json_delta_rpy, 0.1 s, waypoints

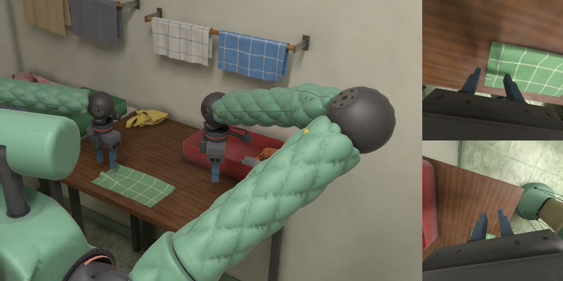R 622 -81 152, 0 0 -100, -87 -50 0, 25. L 605 345 53, 0 1 -100, -2 -100 -1, 50. Camera -357 -710 903, 73 48 -48, 56 -83 2

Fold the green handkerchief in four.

{"right": {"position": {"x": -0.8, "y": 0.8, "z": -0.6}}, "left": {"position": {"x": 2.7, "y": -9.6, "z": -20.7}, "rotation": {"roll": 0.0, "pitch": -0.3, "yaw": -2.2}}}
